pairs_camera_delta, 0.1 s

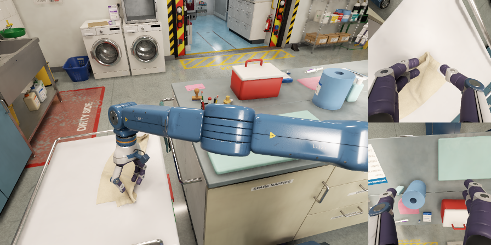R 748 -323 825, 3 80 59, -98 15 -15, 126, tips 0 -75 146, 12 74 147, -12 74 147. L -177 197 690, -4 93 36, -58 27 -77, 39, tips 0 29 146, 12 -28 146, -12 -27 146. Camera 676, -3 -80 -59

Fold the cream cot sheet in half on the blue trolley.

R: position x=+0 y=+0 z=+0 rotation rx=+0.1 ry=+0.0 rz=+0.0 | L: position x=-9 y=+3 z=+2 rotation rx=+2.8 ry=-17.6 rz=-6.5 grip=+1 thumb thumb_x=+0 thumb_y=+0 thumb_z=+0 index index_x=+0 index_y=+0 index_z=+0 middle middle_x=+0 middle_y=+0 middle_z=+0
